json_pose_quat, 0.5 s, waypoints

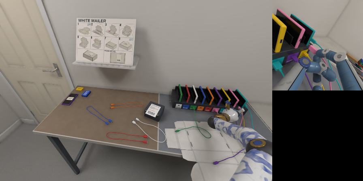R 719 -428 122, 57 -82 -1, -82 -57 -2, 11, tips 0 27 101, 5 1 143, -8 2 143. Base. Camera 27 165 721, 79 13 -60, 17 -99 0
{"arm": {"position": [0.719, -0.428, 0.122], "rotation": [0.320, 0.626, -0.337, 0.625], "gripper": 0.011, "thumb": [0.000, 0.027, 0.101], "index": [0.005, 0.001, 0.143], "middle": [-0.008, 0.002, 0.143]}, "base": [0.000, 0.000, 0.000]}

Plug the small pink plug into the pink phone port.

{"arm": {"position": [0.740, -0.429, 0.117], "rotation": [0.326, 0.614, -0.340, 0.633], "gripper": 0.000, "thumb": [0.000, 0.028, 0.101], "index": [-0.003, 0.000, 0.138], "middle": [-0.001, 0.002, 0.140]}}
